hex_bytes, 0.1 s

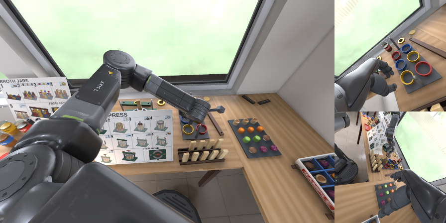R 561 300 143, 0 100 0, -80 0 60, 96, tips 15 -12 123, 21 106 124, 4 106 125, -13 107 122, -28 104 102. L 115 514 396, 0 100 0, 9 0 -100, 24, tips 15 -27 125, 23 -66 125, 6 -66 125, -10 -40 66, -21 -39 60. Base. Head 27 48. Camera 685, 0 75 67, 100 0 0

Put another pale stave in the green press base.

8008008008008008000008008008008008008008008008008008008008008008008219238548047FE809C0C800800800800800800800800800800800800800800800800800800800800
